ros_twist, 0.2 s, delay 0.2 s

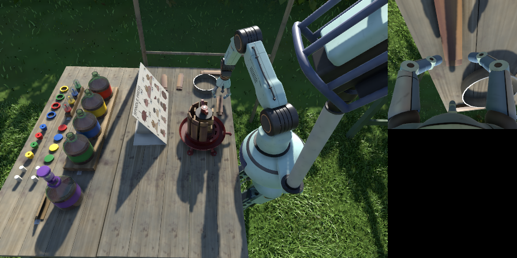R 160 -514 40, 4 -1 -100, 79 -61 4, 109, tips 0 -31 146, 37 22 147, -98 57 127. Base. Camera 337 651 1165, 0 -61 -79, -100 -3 3

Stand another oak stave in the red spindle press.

twist: {linear: {x: 0.002, y: -0.004, z: -0.001}, angular: {x: 0.00, y: 0.00, z: 0.00}}
gripper: {position: 0.108}
thumb: {thumb_x: 0.000, thumb_y: 0.000, thumb_z: 0.000}
index: {index_x: 0.000, index_y: 0.000, index_z: 0.000}
middle: {middle_x: 0.000, middle_y: 0.000, middle_z: 0.000}
cmd_vel: {linear: {x: 0.000, y: 0.000}, angular: {z: 0.00}}
